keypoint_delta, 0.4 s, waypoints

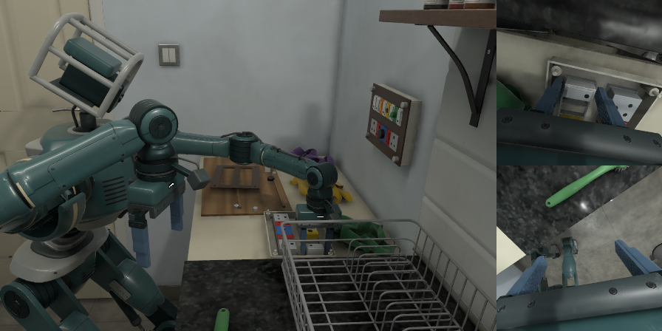R -142 368 595, 0 100 0, -28 0 -96, 110. L 189 586 922, 0 100 1, -100 0 -4, 54. Base. Camera 617, 1 36 93, 100 -2 0

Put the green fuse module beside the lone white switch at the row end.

R500500500 L498458506495500497504500502 B500500500
